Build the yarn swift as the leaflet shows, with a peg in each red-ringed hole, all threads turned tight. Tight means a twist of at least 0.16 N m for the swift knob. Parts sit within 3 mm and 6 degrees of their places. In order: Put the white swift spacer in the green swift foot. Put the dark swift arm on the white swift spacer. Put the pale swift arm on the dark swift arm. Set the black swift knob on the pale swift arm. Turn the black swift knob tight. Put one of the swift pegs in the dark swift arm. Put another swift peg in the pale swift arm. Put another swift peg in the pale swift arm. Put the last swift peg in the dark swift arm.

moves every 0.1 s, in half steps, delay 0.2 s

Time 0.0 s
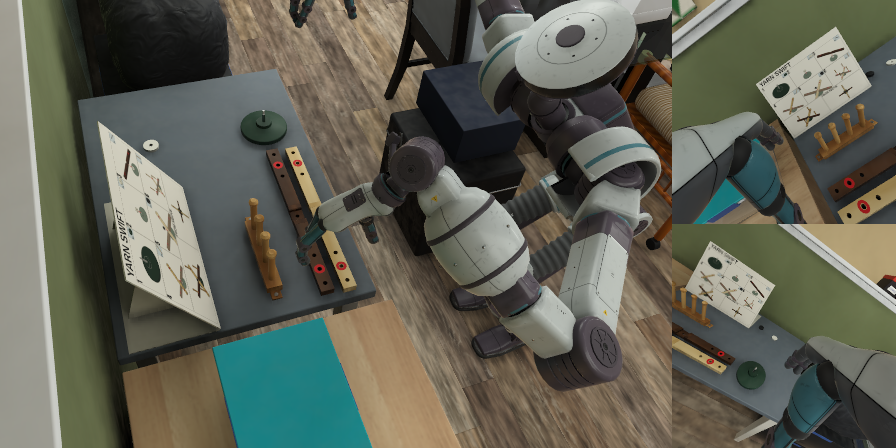C551 R510723600500600500405500470119t521486652i530630654m506630655e606700693 L518741433501600500596499530119t522514652i530370654m506370654e623739378

hold
R500494500 L500494500e496506501
R503480501e504480501 L503480501e484514509
R504464501e508460500 L503464501e478512515
R504450501e512444498 L503450501e475502520
R503444501e511438496 L502442499498500501500e474494523
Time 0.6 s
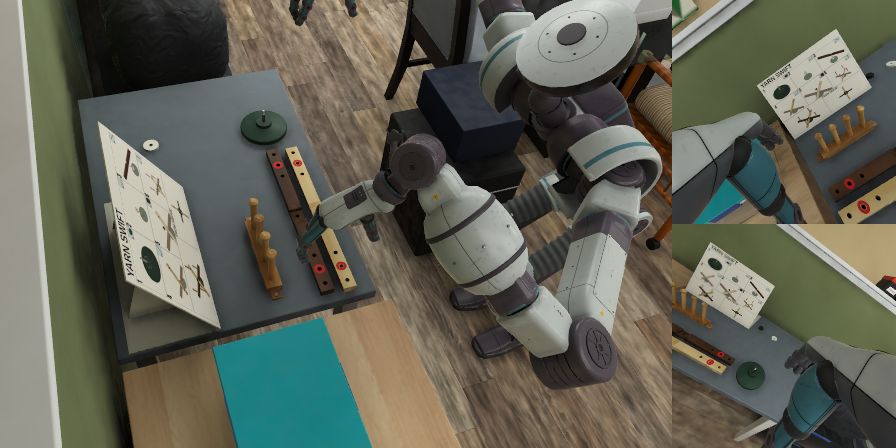C551 R510720600500600500405500470119t521486652i530630654m506630655e606699693 L518738434501600500596499530119t522514652i530370654m506370654e621741379

R500446500e511438496 L500444500e479486521
R498454501e510444497 L498454501e486480517
R498460501e508452498 L498462501e490480514
R498464501e506458500 L498466501e491482513
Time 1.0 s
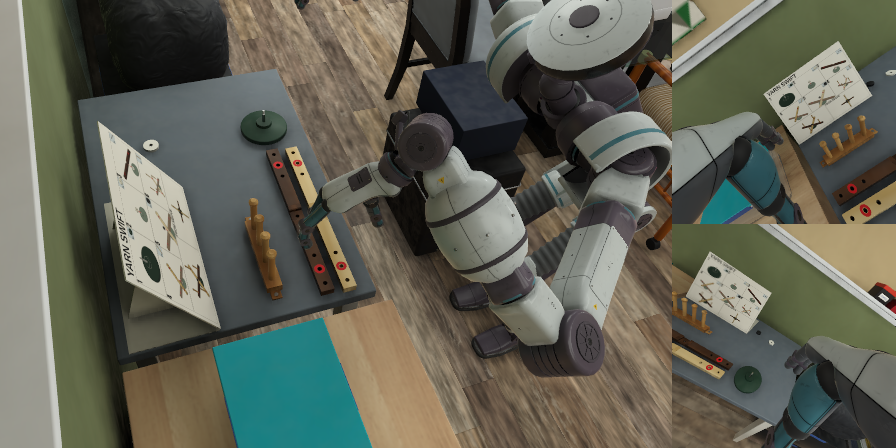C551 R511709600500600500405500470119t521486652i530630654m506630655e609686692 L518727434500600500596500529119t522514652i530370654m506370654e617740383

R499462498e506456500 L500464500e490482514
R499462498e506454498 L500462500e490480514
R500462500e506456498 L498462501e486484517
R498466501e504458499 L497466499e484488517
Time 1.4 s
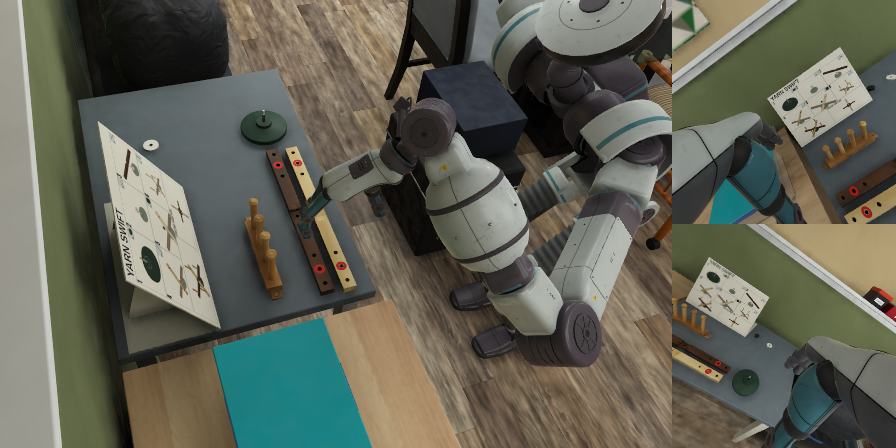C551 R510701600500600500405500470119t521486652i530630654m506630655e610676692 L518719434500600500596500530119t522514652i530370654m506370654e615736386

R497476499e503462501 L497476499e487496519
R497488499e501476502 L498492501501500497500e488508516
R497500499 Le491510511
hold
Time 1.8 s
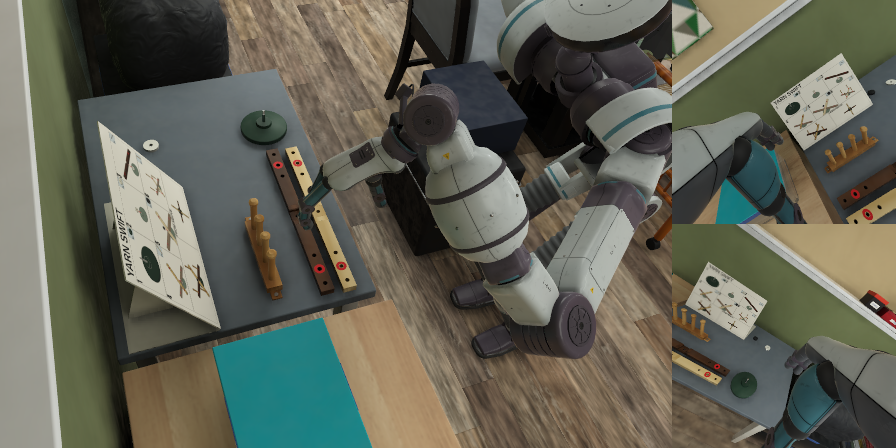C551 R510695600500600500405500470119t521486652i530630654m506630655e610667691 L518713434500600500596500529119t522514652i530370654m506370654e612733389

hold
hold
hold
B500503503
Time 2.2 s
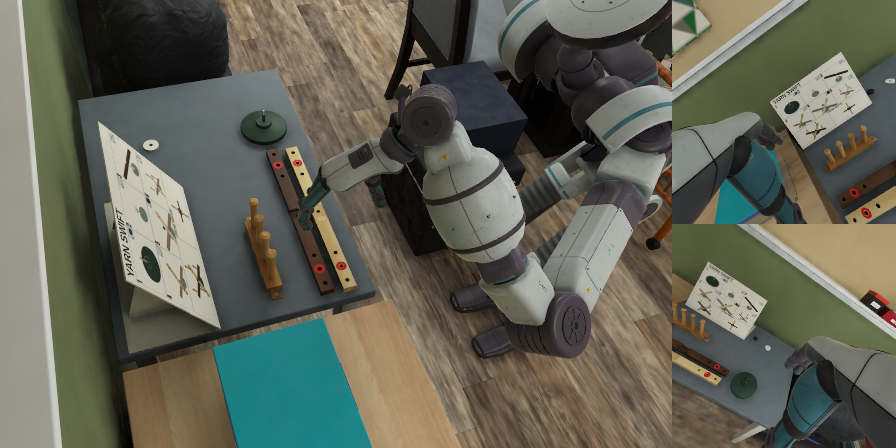C551 R510695600500600500405500470119t521486652i530630654m506630655e610666692 L518714433501600500596499529119t522514652i530370654m506370654e611735391

R500498500 B501508507
B503514513
B504520519
B504525525
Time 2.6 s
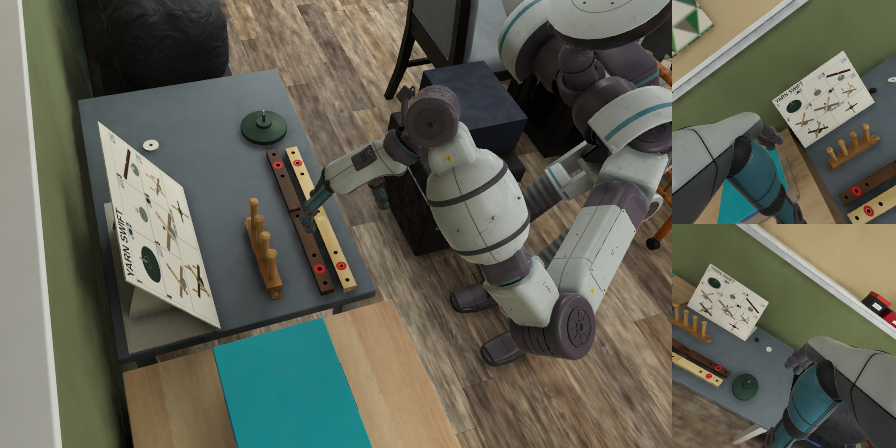C551 R509695597500600499405499469119t521486652i530630654m506630655e609666690 L519713430501600500595499531119t522514652i530370654m506370654e612734389

B504530529
B505534532
B505536534
B505537536
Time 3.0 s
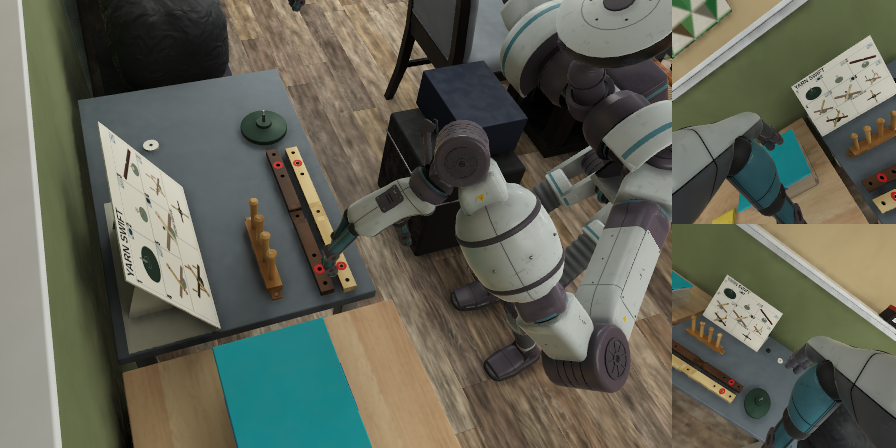C551 R508695572500600499408500462119t521486652i530630654m506630655e601666675 L530713407501600500593499538119t522514652i530370654m506370654e624734375

B506537536
B506537535
B505535534
B504533531
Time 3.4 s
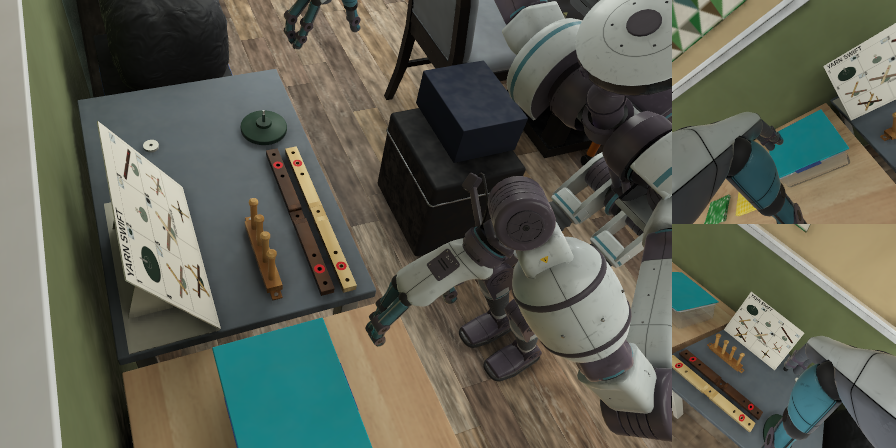C551 R509695539500600500412500453119t521486652i530630654m506630655e591666651 L548713377501600500588499547119t522514652i530370654m506370654e644734355

B504529528
B504524523
B503518518
B502512512
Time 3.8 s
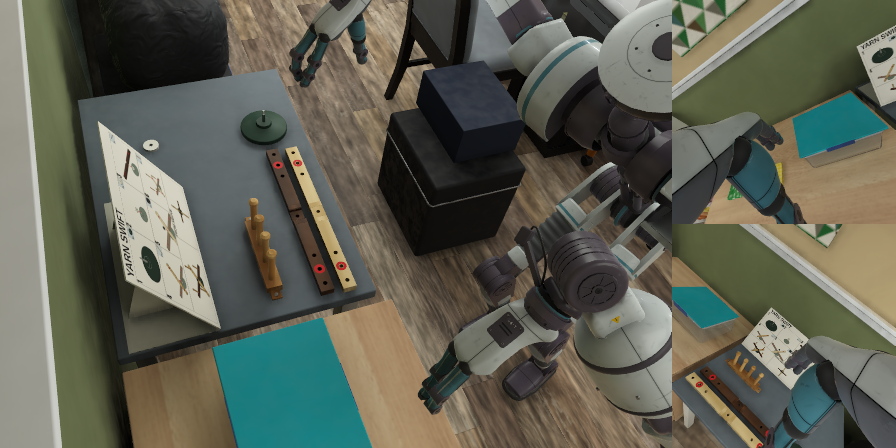C551 R513695510500600500416500445119t521486652i530630654m506630655e585666628 L565713352501600501584499554119t522514652i530370654m506370654e664734338

B501506506
hold
hold
hold
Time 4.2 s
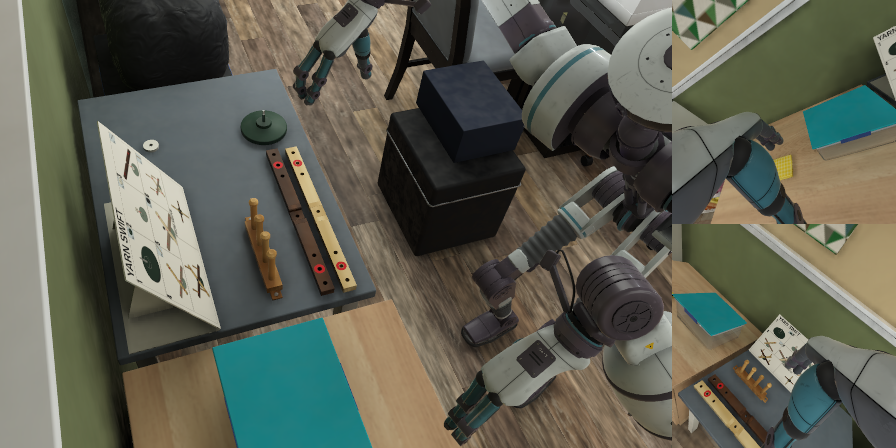C551 R514695501500600500418500443119t521486652i530630654m506630655e582666619 L572714344501600501582499557119t522514652i530370654m506370654e673734332

hold
hold
hold
Ri498500500m500488500
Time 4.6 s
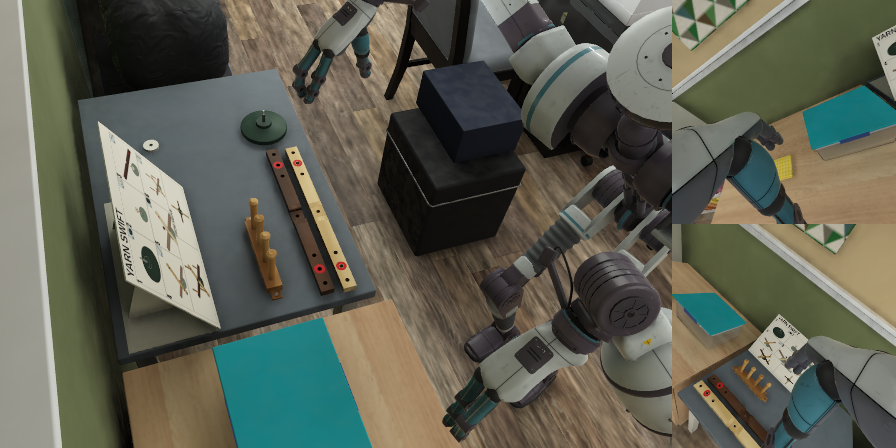C551 R514695502500600499418500443119t521486652i530630654m506630655e582666619 L571713345501600500582499557119t522514652i530370654m506370654e673734332

Ri495500500m500458491
Ri493500499m501434464
Ri494500499m503443446
Rm501471456
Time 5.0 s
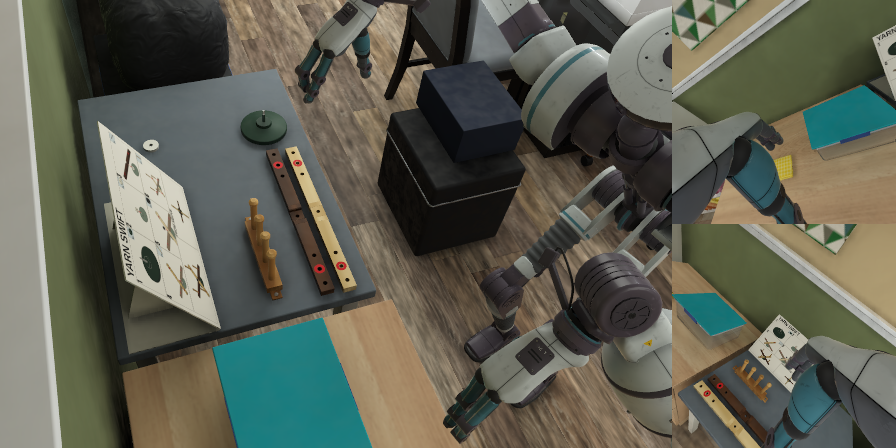C551 R514695502500600499418500443107t521486652i526629653m506598649e582666619 L571713345501600500582499557119t522514652i530370654m506370654e673734332

Rm501493476
Rm501497491
Rm500499495
hold
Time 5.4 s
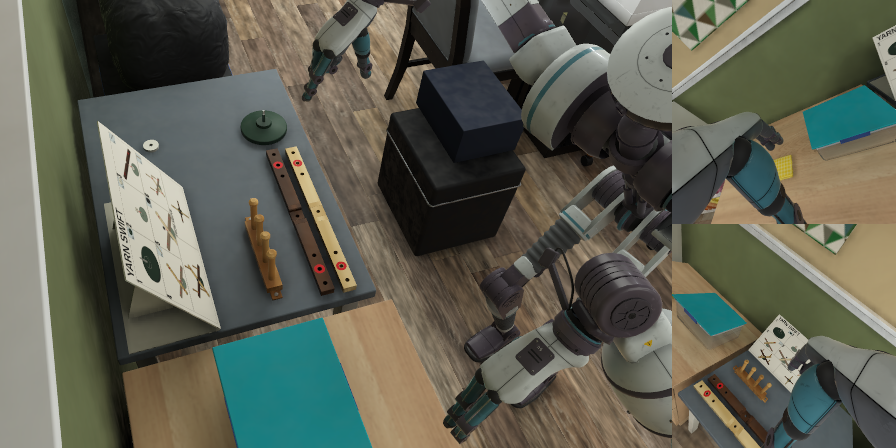C551 R514695501500600499418500443086t521486652i522629653m508555596e582666619 L571713345501600500582499557119t522514652i530370654m506370654e673734332

hold
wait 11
R489508505t500502501i500491502
R476518510500502500500t500506501i500487502
R459532517t500509501i500486501
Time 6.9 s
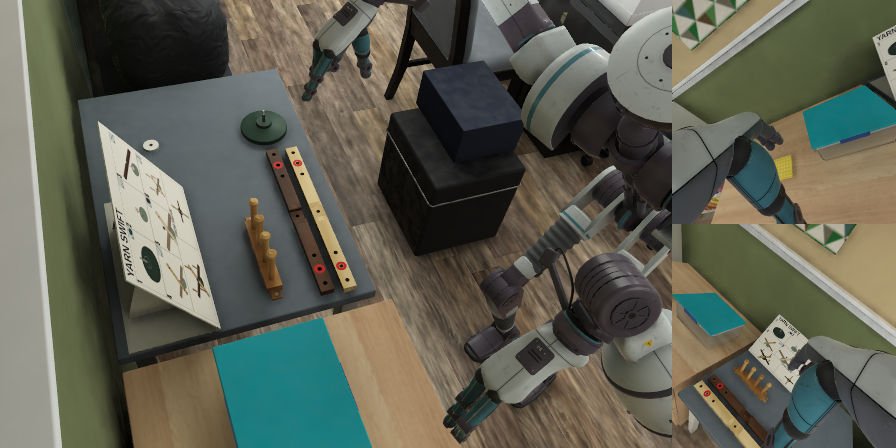C551 R514695501500600500418499443085t521486652i522629653m508554593e582666619 L571713345501600500582499557119t522514652i530370654m506370654e673734332

R448542522500504500500t500511501i500489500
R432554529500504500500t500511501i500490500
R418562534500506500500i500490497
R411568536500506500500t499504499i500489492
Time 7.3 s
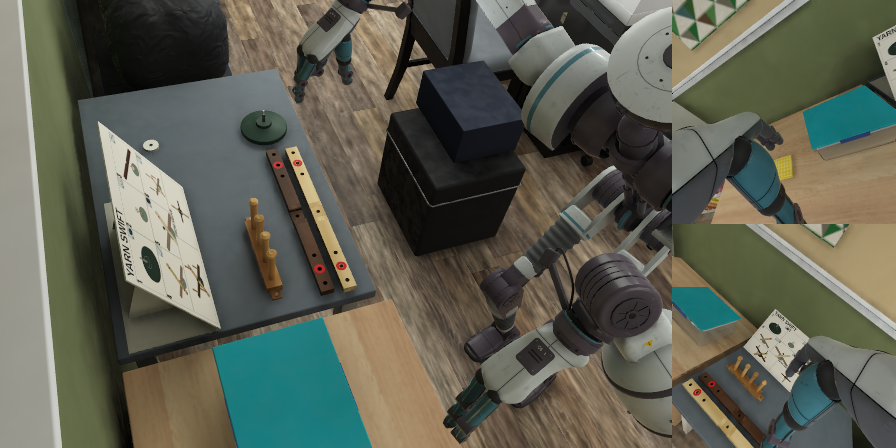C551 R505702505500600499417500444064t522498655i522611654m508554593e580670620 L571713345501600500582499557119t522514652i530370654m506370654e673734332

R411568536501506502500t500506499i501493492
R411568538501506502500t500509500i501496492
R413568537501506502500t500508498i501496492
R411568536501506502500t501509492i501497493
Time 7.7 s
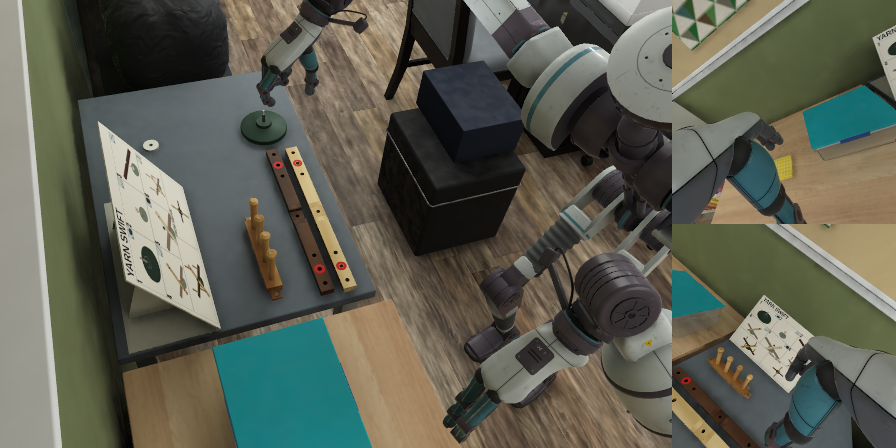C551 R487716512501600500415500448050t521506653i522598646m508554593e576676619 L571713345501600500582499557119t522514652i530370654m506370654e673734332

R411568536501506502500t502510486
R411568536501506502500t500504493
R413568535501506502500t500503493
R413568535501506502500t499501500i500499500
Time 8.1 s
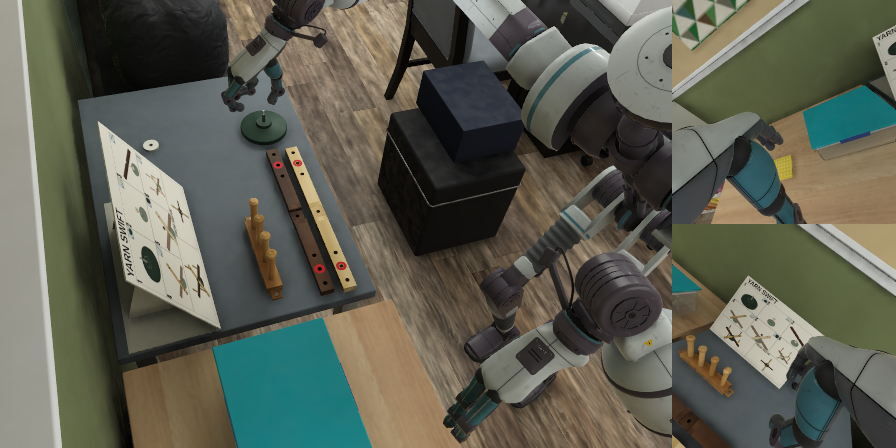C551 R469730520501600500413501451035t523519643i524594638m508554593e570680617 L571713345501600500582499557119t522514652i530370654m506370654e673734332

R411566536499508504500t500505500i500495499m500500498
R411568536499508504500t501502496i500501500m501500500
R411568536501506502500t501502498i500498500m500500499
R411566536501506502500t501499496i500502501m500500501
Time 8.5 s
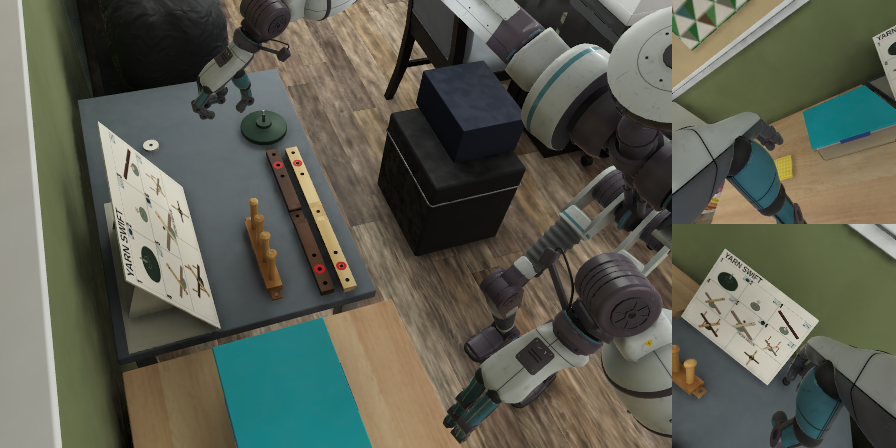C551 R451744527501600500410501456031t522522642i524592638m508554592e564681611 L571713345501600500582499557119t522514652i530370654m506370654e673734332

R409566537501506502500
R410566534499506503500i500502500
R410568534499506504500
R412566533501506504500
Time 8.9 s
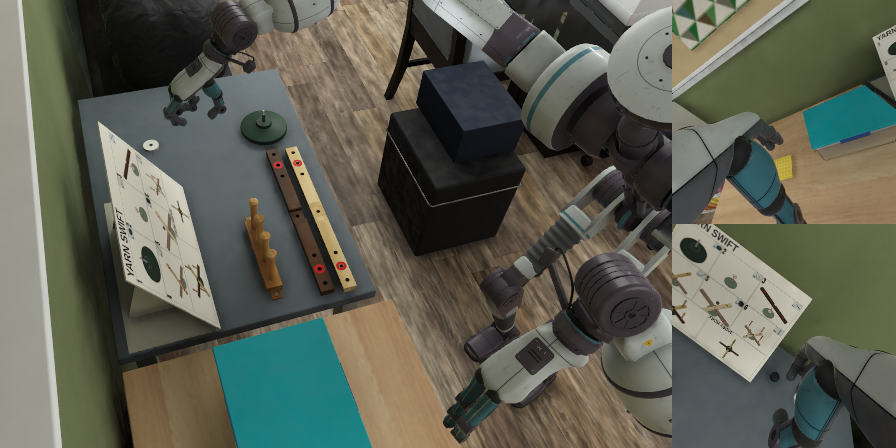C551 R432758535502600500409502459032t524522637i524594639m509554593e555683601 L571713345501600500582499557119t522514652i530370654m506370654e673734332

R414564533501506504500e447538430
R419560529499506503500e451544429
R423556528501506502500
R429554526
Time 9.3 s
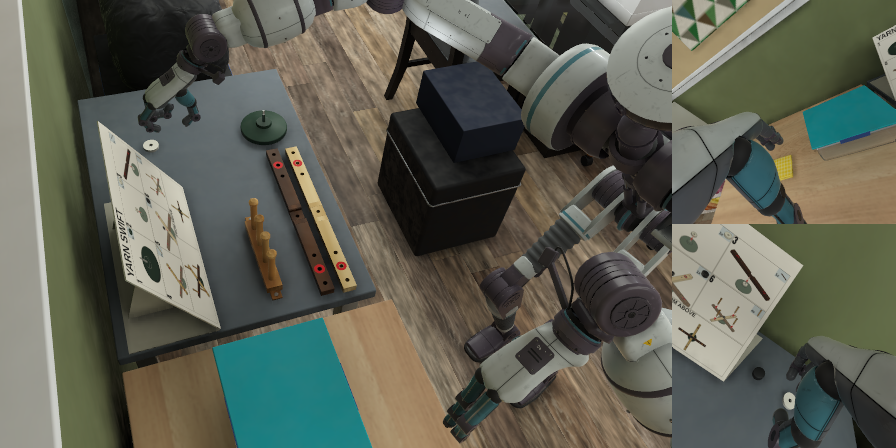C551 R415771542501600500407501463032t524522637i524594638m509554593e544691588 L571713345501600500582499557119t522514652i530370654m506370654e673734332

R438558521501504504500
R452558515
R469552508
R484540503501502502500
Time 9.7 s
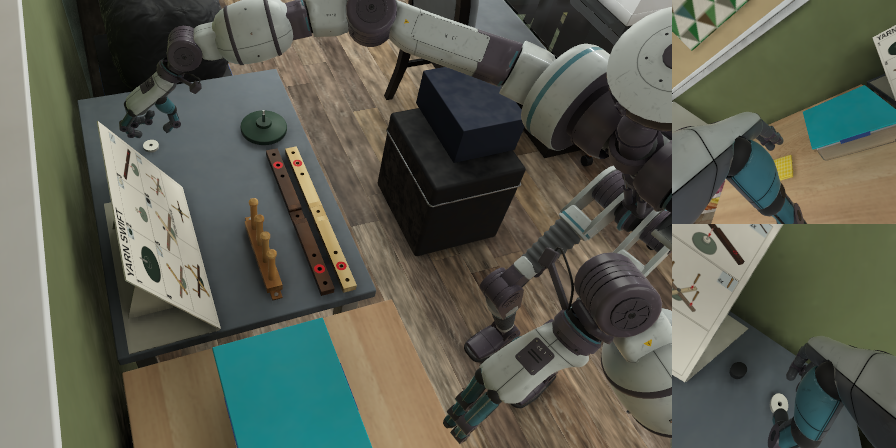C551 R401783548501600500406501466032t524522637i524594638m509554593e535705573 L571713345501600500582499557119t522514652i530370654m506370654e673734332

R494526500
R498514501
R500506500
hold
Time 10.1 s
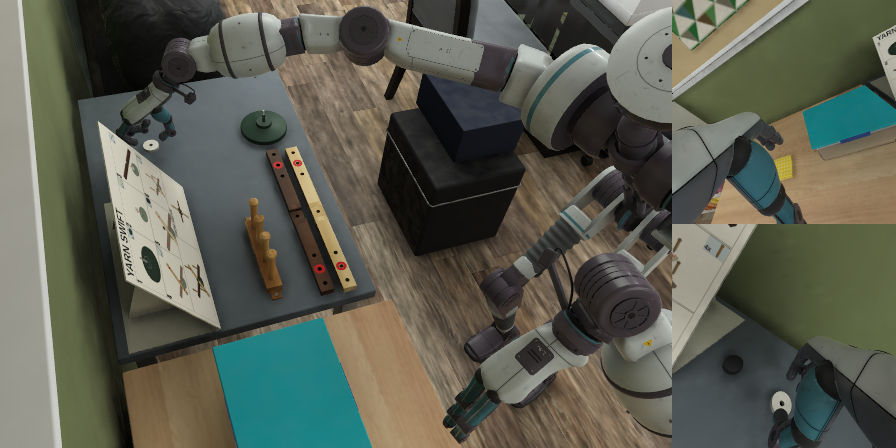C551 R398791549500600500406501467032t524522637i524594638m509554593e532714566 L571713345501600500582499557119t522514652i530370654m506370654e673734332

hold
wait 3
R498500501
hold
hold
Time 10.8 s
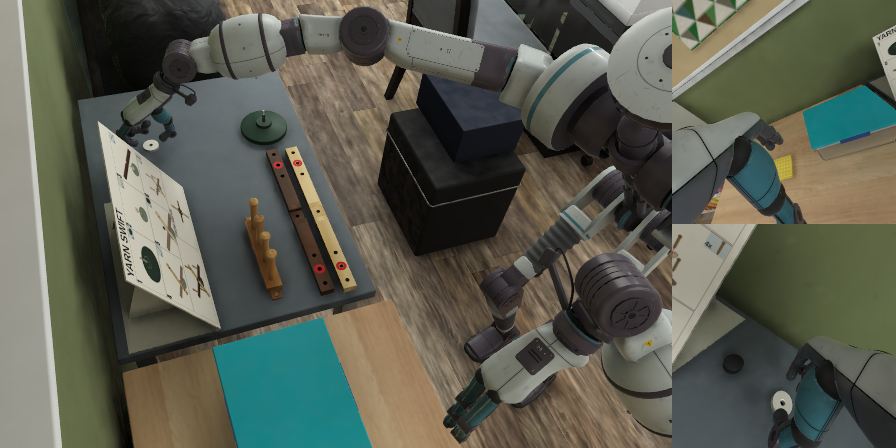C551 R398791549500600500406500467032t524522637i524594638m509554593e532714566 L571713345501600500582499557119t522514652i530370654m506370654e673734332

hold
R501502502
R502504506
R501506510
R501506510498500501500
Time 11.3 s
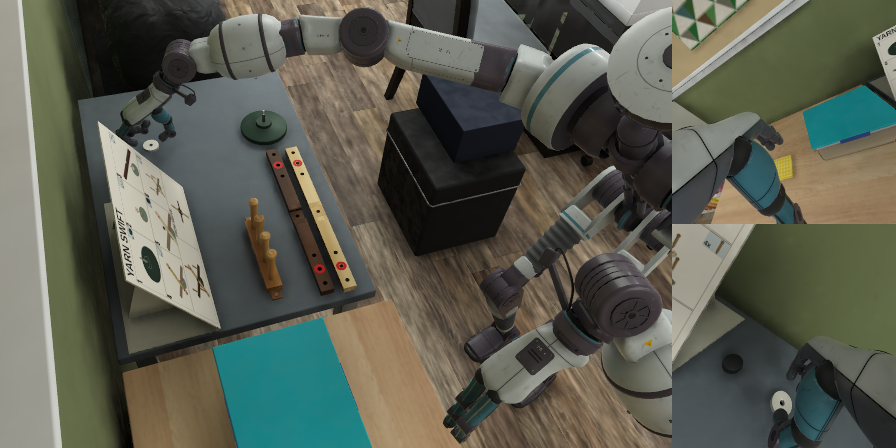C551 R398791549500600500406500467032t524522637i524594638m509554593e532714566 L571713345501600500582499557119t522514652i530370654m506370654e673734332

R501508510
R500510506
R501510504
R500510500
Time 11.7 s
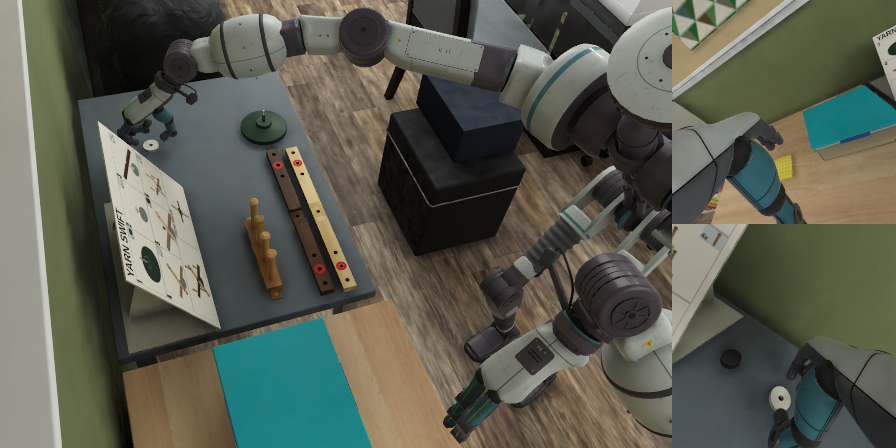C551 R398793551500600500406500467032t524522637i524594638m509554593e532715567 L571713345501600500582499557119t522514652i530370654m506370654e673734332

R501510502
R500512500
R500512500
R500512500
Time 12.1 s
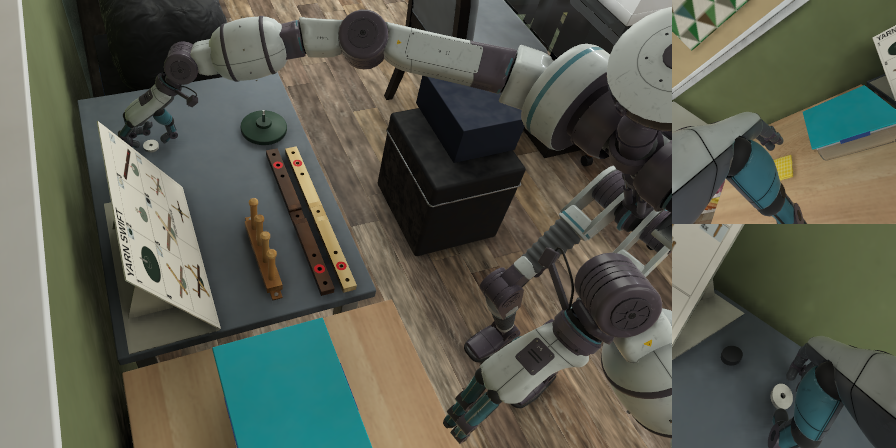C551 R398795551500600500406500467032t524522637i524594638m509554593e532717567 L571713345501600500582499557119t522514652i530370654m506370654e673734332

R500512500
R500512500
R500500500
hold
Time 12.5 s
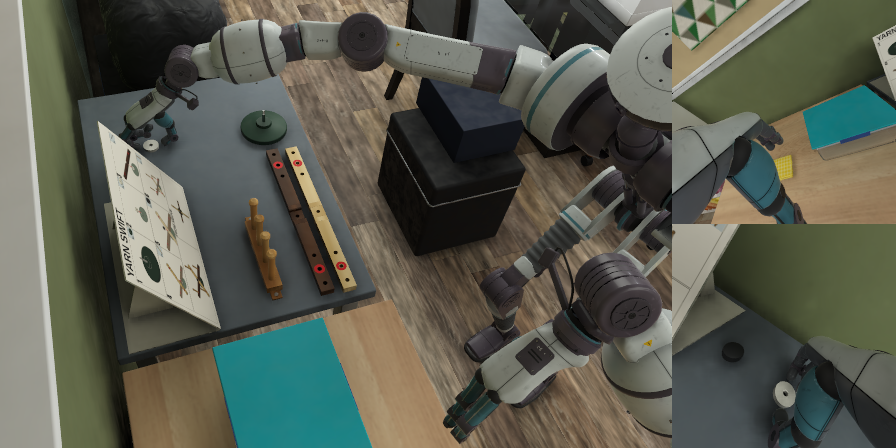C551 R398797551500600500406499467032t524522637i524594638m509554593e532718567 L571713345501600500582499557119t522514652i530370654m506370654e673734332

hold
hold
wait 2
Rt500501498i500499498
R499500503t501505497i501496497
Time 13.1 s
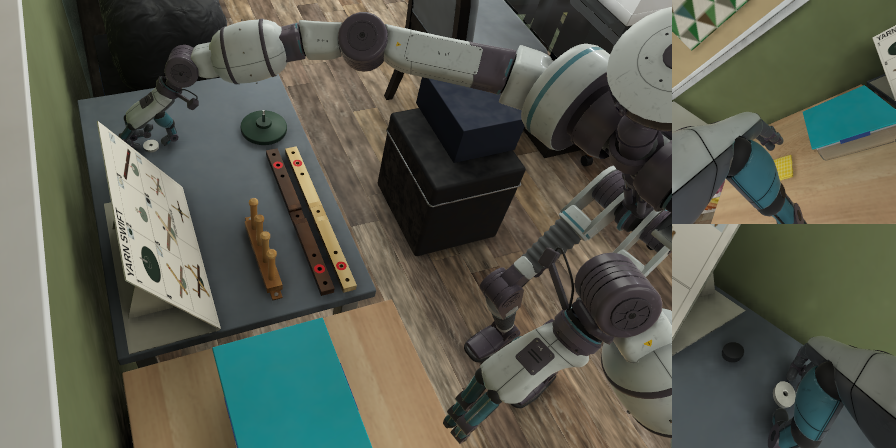C551 R398797551500600500406500467032t524522637i524594638m509554593e532718567 L571713345501600500582499557119t522514652i530370654m506370654e673734332

Ri501495497
Rt500504498i501496499
Ri501496500
Ri501495500
Rt500503500i500495500
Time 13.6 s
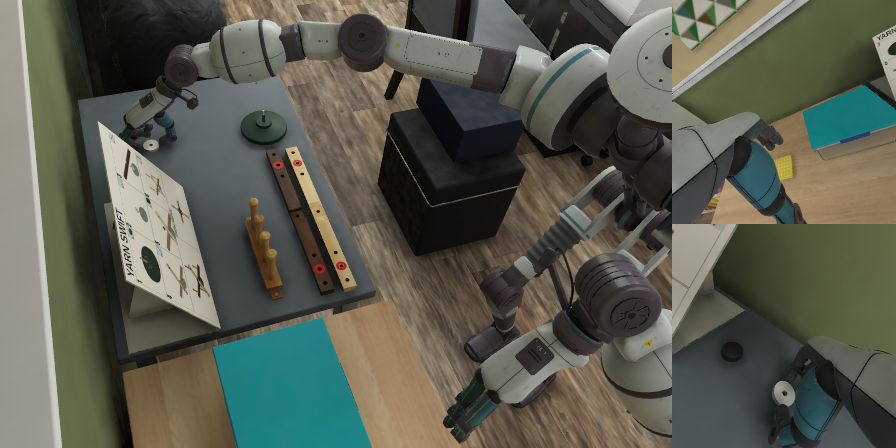C551 R398797552500600500406500467025t524527633i525589635m509554593e532719567 L571713345501600500582499557119t522514652i530370654m506370654e673734332

Rt500504500i500495500
Rt500504500i500495500
Rt500503500i500495500
Rt500499500i500499500
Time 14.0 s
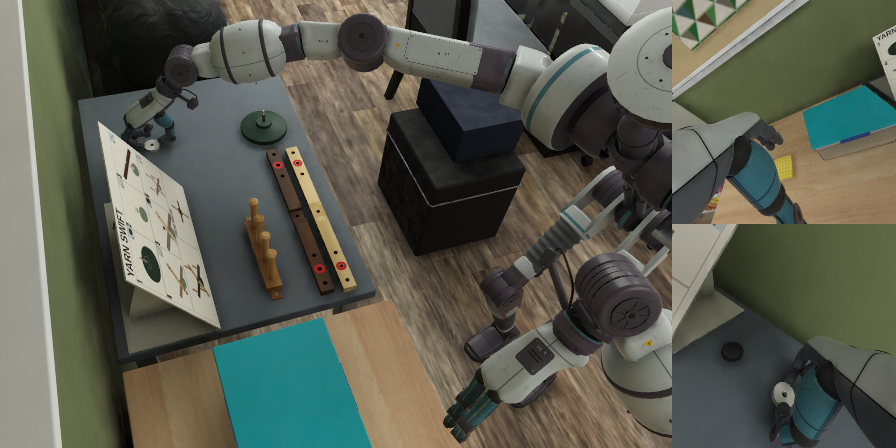C551 R398797552500600500406500467018t524530633i526583635m509554593e532719566 L571713345501600500582499557119t522514652i530370654m506370654e673734332

R500502500t500502499i500497499m500500497
Rt501503498i501497498m500499496
R500504500m500500496
Rt500504498i501494498m500500496
R500502500t499504499m500500496
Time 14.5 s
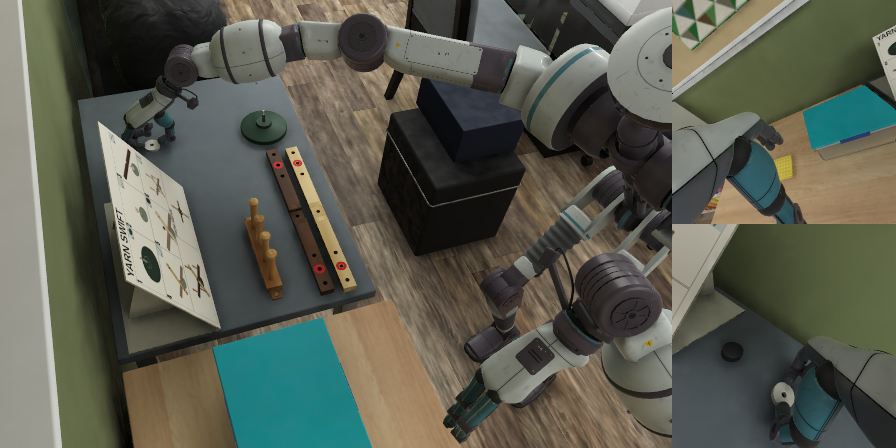C551 R398797552500600500406500467017t525531633i526583635m509554590e532719566 L571713345501600500582499557119t522514652i530370654m506370654e673734332

Rm500500496
hold
Ri501494498m500500496
hold
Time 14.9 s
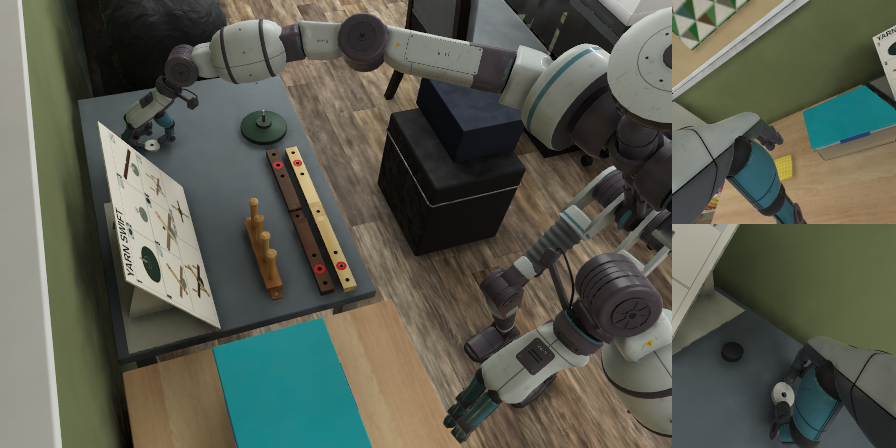C551 R398797552500600500406500467017t524531634i526583636m509554585e532719567 L572713345501600500582499557119t522514652i530370654m506370654e673734332

Rm500500496
hold
R500500500m500501498
R500494500
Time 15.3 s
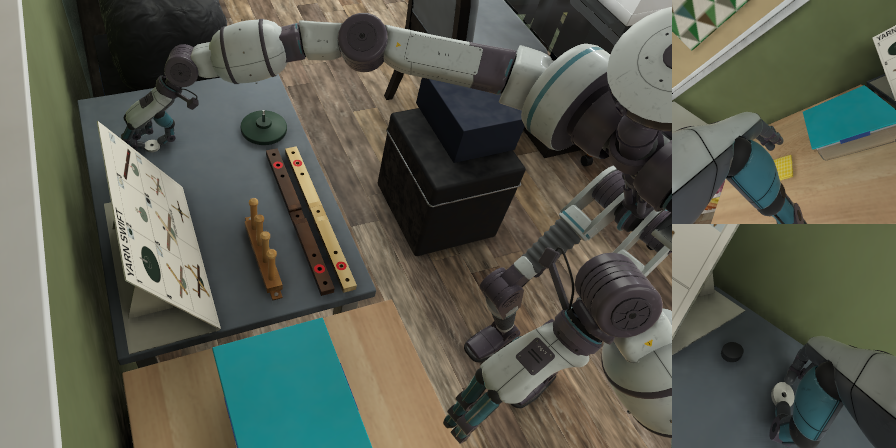C551 R398797552500600500406500467017t524531634i526583636m509554580e532719566 L572713345501600500582499557119t522514652i530370654m506370654e673734332

R500484500
R500476500
R505464503
R514454504
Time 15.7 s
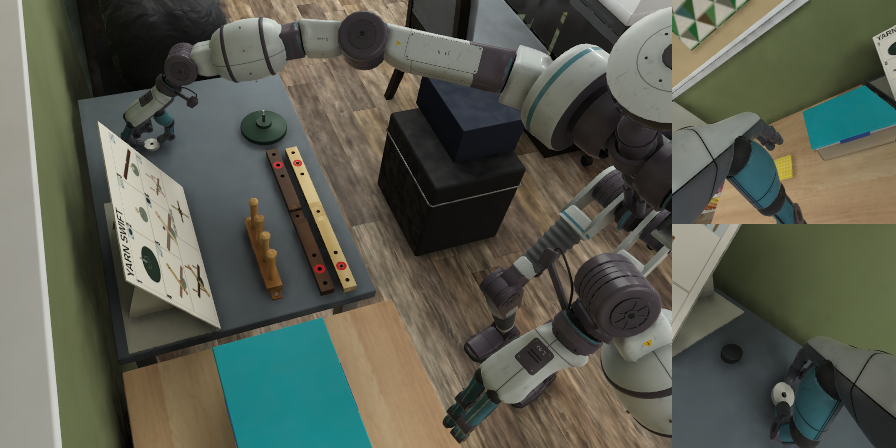C551 R398795552500600500406500467018t524531634i526583636m509555579e532717567 L571713345501600500582499557119t522514652i530370654m506370654e673734332

R535450512
R560454519e546436603
R584466527499500498500e565458629
R597474529e575484636
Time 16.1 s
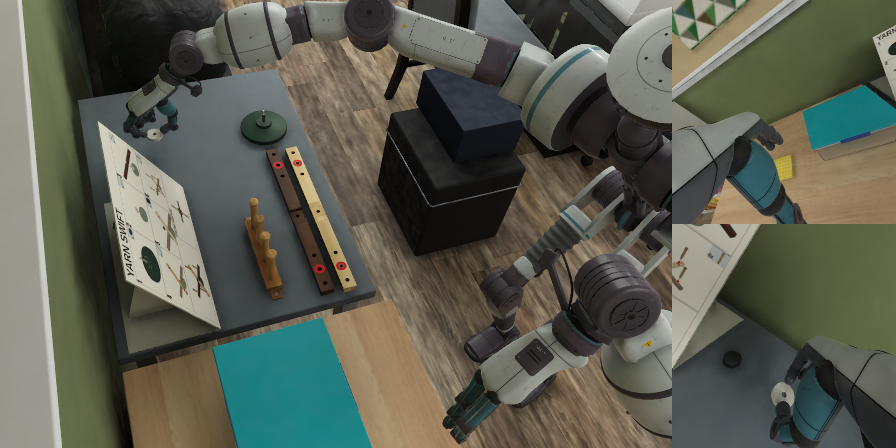C551 R403786553500600500406500467018t524531634i526583636m509555579e535709574 L571714345501600501582499557119t522514652i530370654m506370654e673734332

R603480529e582498630
R603480527e582510617
R603482527e584534608
R603482529
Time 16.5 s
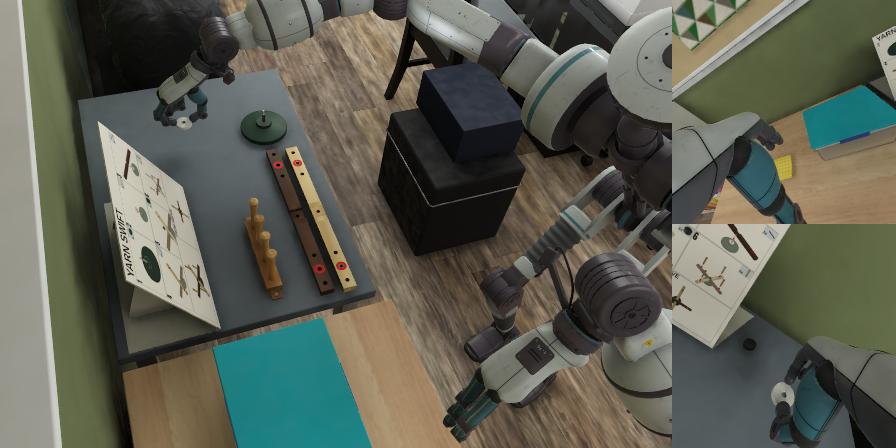C551 R422780559499600500406499467018t524531634i526583636m509555579e550703601 L571713345501600501582499557119t522514652i530370654m506370654e673735332

R603482529
R601482529
R601482529
R601482529
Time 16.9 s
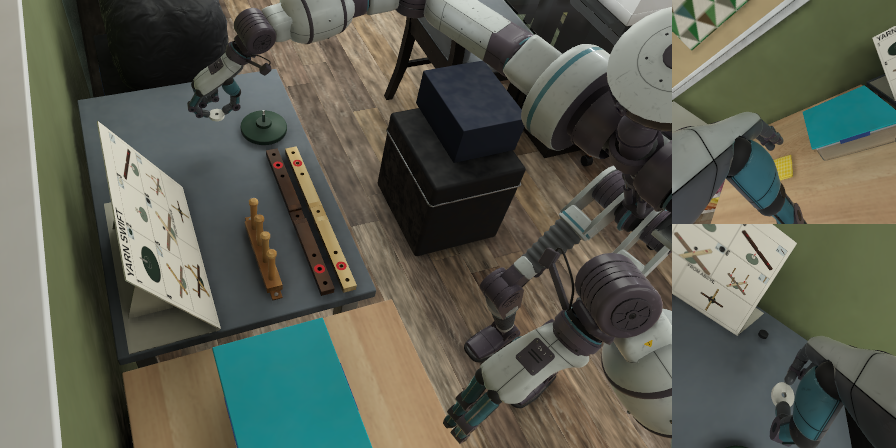C551 R443776564499600500406499467018t524531634i526583636m509555579e568714623 L571713345501600501582499557119t522514652i530370654m506370654e673735332

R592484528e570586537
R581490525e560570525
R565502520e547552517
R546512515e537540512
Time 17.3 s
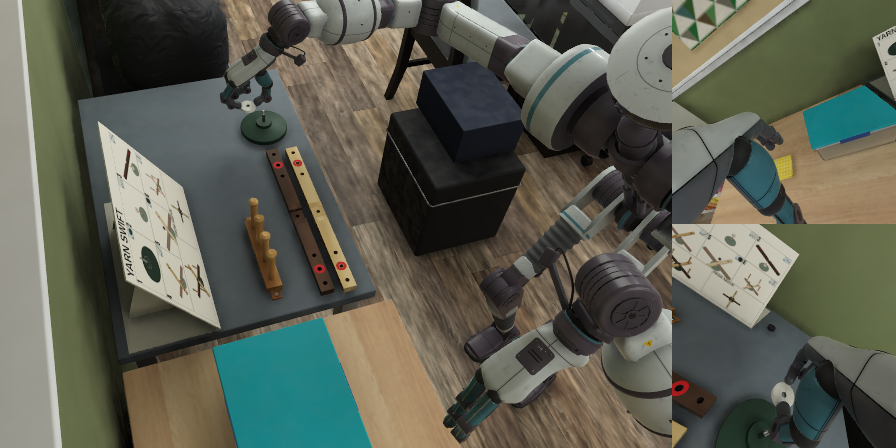C551 R463773570499600500406499467018t524531634i526583636m509555579e584736634 L571713345501600501582499557119t522514652i530370654m506370654e673735332

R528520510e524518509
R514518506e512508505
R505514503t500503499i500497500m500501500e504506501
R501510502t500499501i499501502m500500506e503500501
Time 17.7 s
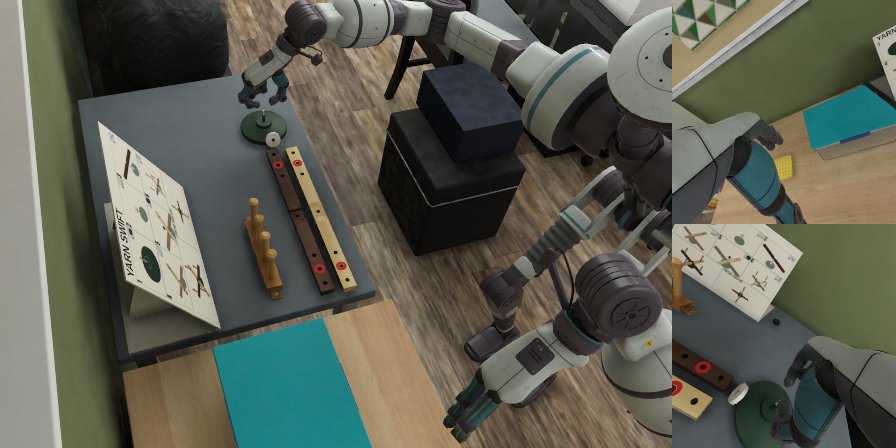C551 R472775573499600500406499467012t524534633i527577634m509555579e593745637 L571713345501600501582499557119t522514652i530370654m506370654e673735332

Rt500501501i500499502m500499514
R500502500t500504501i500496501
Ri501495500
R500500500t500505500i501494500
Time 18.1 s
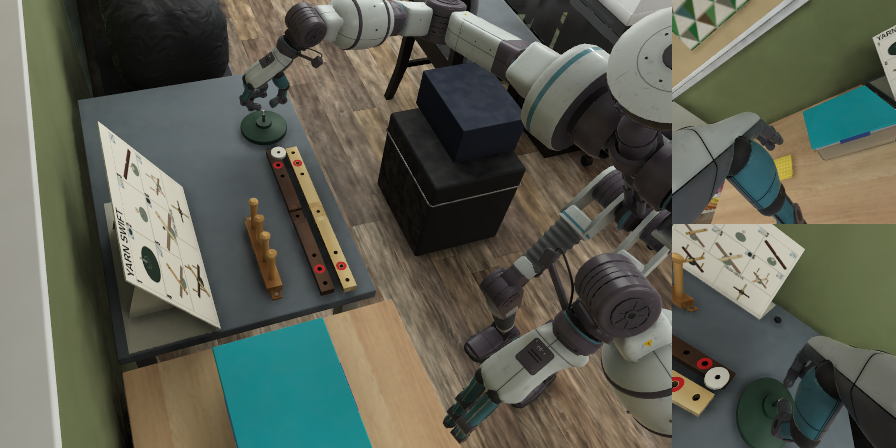C551 R472777573500600500406500467010t524535633i526576636m509554589e593746637 L571713345501600500582499557119t522514652i530370654m506370654e673734332

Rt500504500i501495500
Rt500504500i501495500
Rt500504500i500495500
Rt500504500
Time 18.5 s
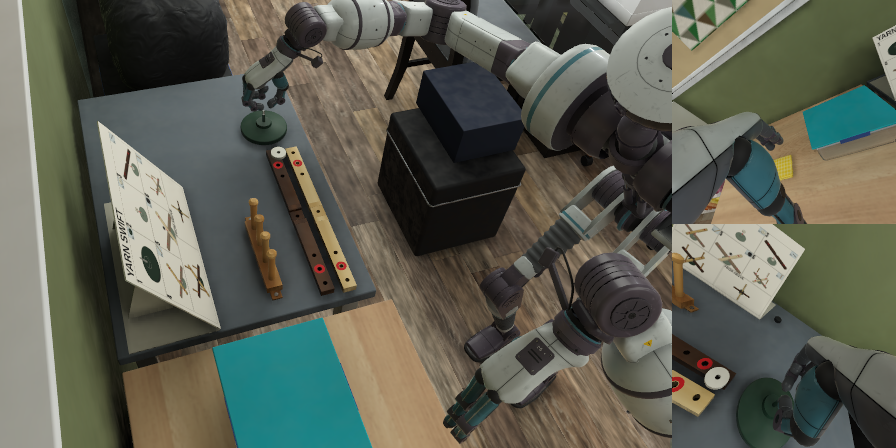C551 R472777573500600500406500467000t524541634i528569636m509554593e593745637 L571713345501600500582499557119t522514652i530370654m506370654e673734332

Ri499504500
R501500497500496500500t500498500i499509500
R504500492500492500500t500493500i499511500
R506502486500486500500t500490500i499511499
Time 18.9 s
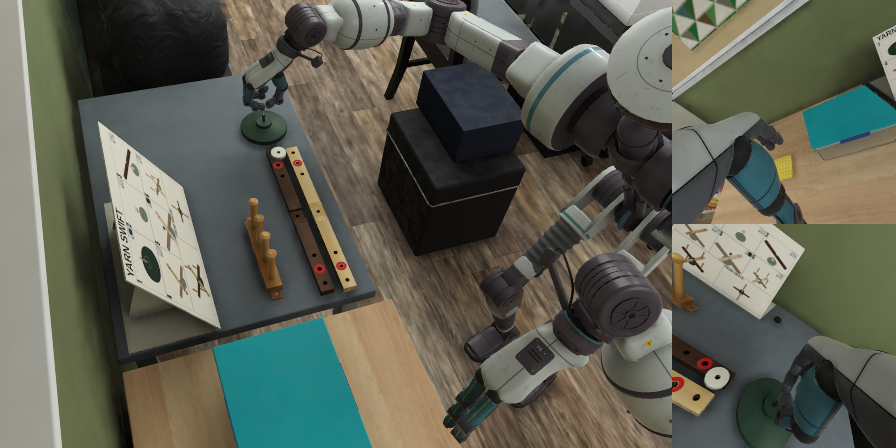C551 R472777573500600500406500467000t524545634i527568636m509554593e593745637 L571713345501600500582499557119t522514652i530370654m506370654e673734332

R507502481500482500500t500489501i499511499
R509502474500474500500t500489501i498511499
R513502469500468500500t500489501i498511500
R514504464500466500500t499490502i498510503
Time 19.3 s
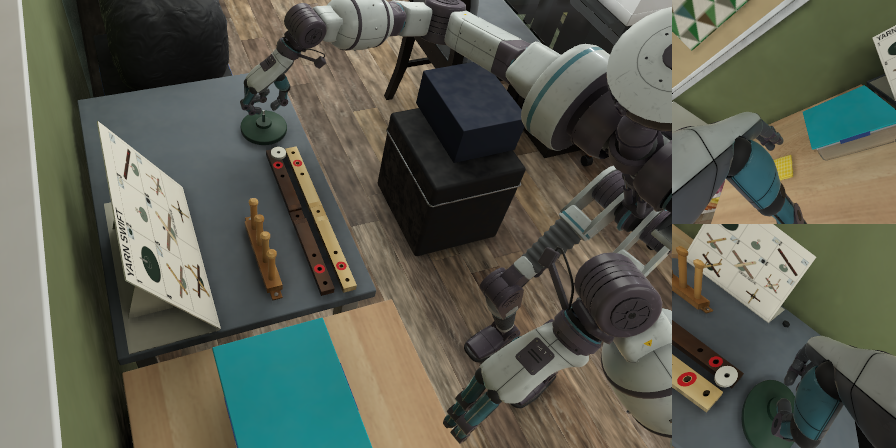C551 R473777570500600501410500457015t524534634i526583635m509554593e593745637 L571713345501600500582499557119t522514652i530370654m506370654e673734332

R514504464497464499500
R514504464497464499500t500497501
R514504464499464498500
R514504464499464498500
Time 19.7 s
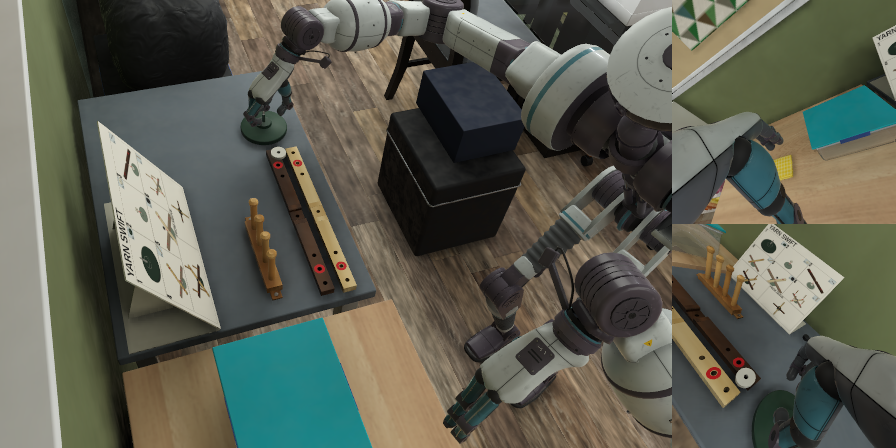C551 R476778562500600500424500436032t523522636i524594638m509554593e591744636 L571713345501600500582499557119t522514652i530370654m506370654e673734332

R514504464499464498500
R515506466498464501500
R517508466498464501500
R515514468499468498500
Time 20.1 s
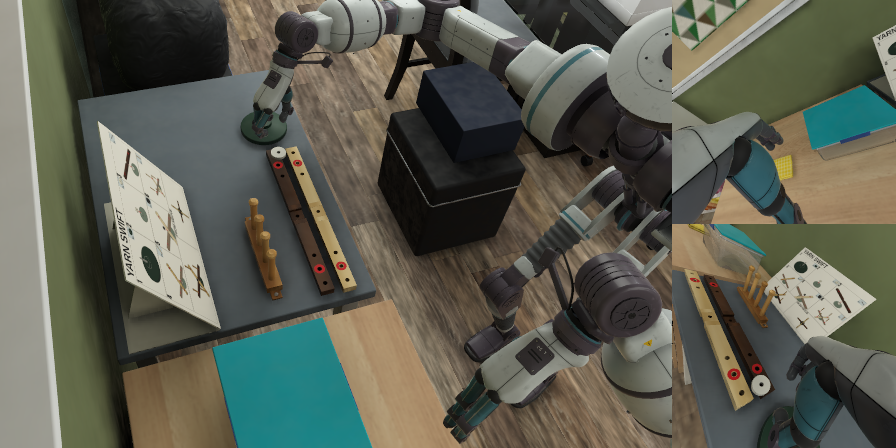C551 R479779555500600501443501418032t524522636i524595638m509554593e587741635 L571713345501600500582499557119t522514652i530370654m506370654e673734332

R512516471499472498500
R508522479499478498500
R506526486499484498500
R503524491
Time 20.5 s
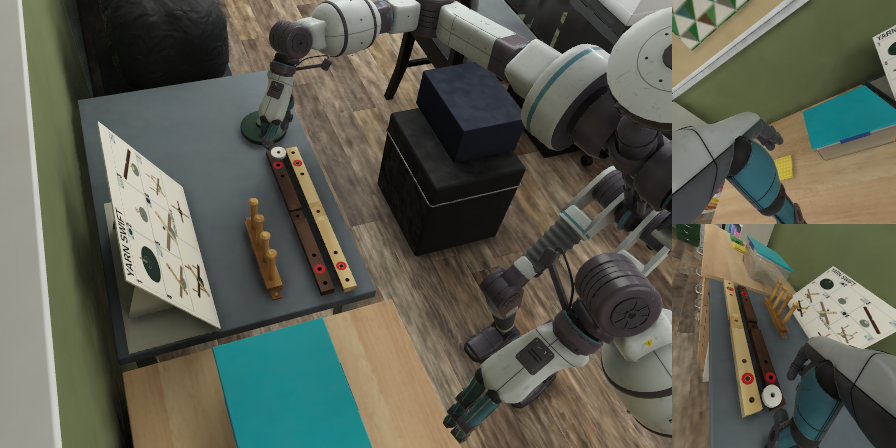C551 R482781548500600500462500407032t524522636i524595638m509554593e583737633 L571713345501600500582499557119t522514652i530370654m506370654e673734332

R503518495498496501500e498490501
R502512499e501492502
R500506500500500500500
hold
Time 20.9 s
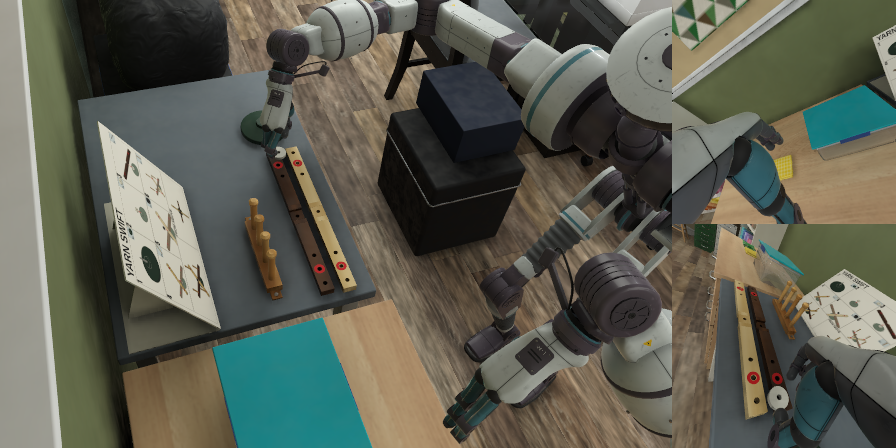C551 R483786547500600500468500405032t524522636i524595638m509554593e581734633 L571713345501600500582499557119t522514652i530370654m506370654e673734332

R500500500
hold
hold
hold
hold
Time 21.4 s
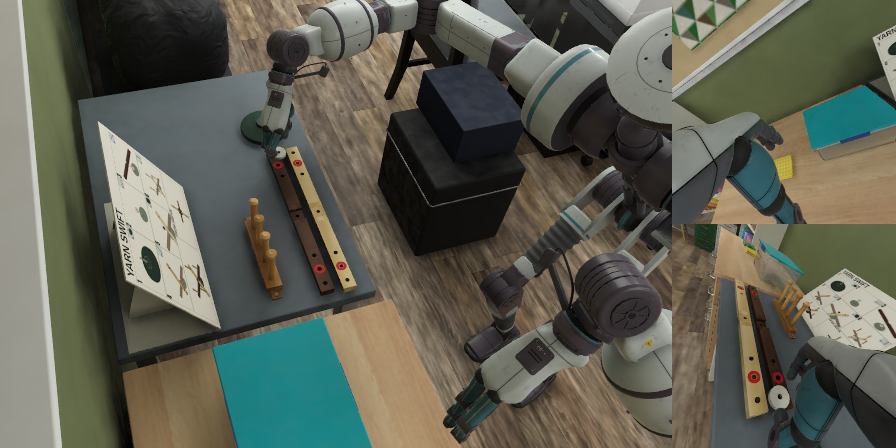C551 R482786547500600500468500405032t524522636i524595638m509554593e581734633 L571713345501600500582499557119t522514652i530370654m506370654e673735332

hold
R499500498
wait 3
R500502500
R499506498
R497508499
R497510497
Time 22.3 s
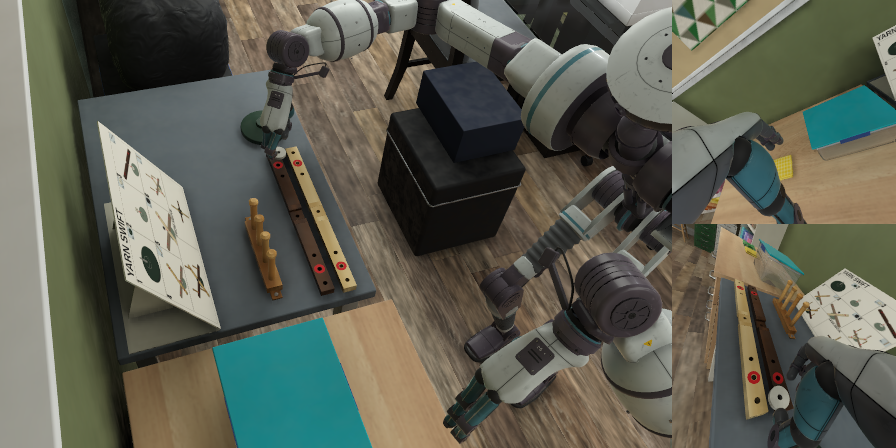C551 R482786546500600500468500405032t524522636i524595638m509554593e581733633 L571713345501600500582499557119t522514652i530370654m506370654e673735332

R497510497
R497510497
R497510499
R500510500
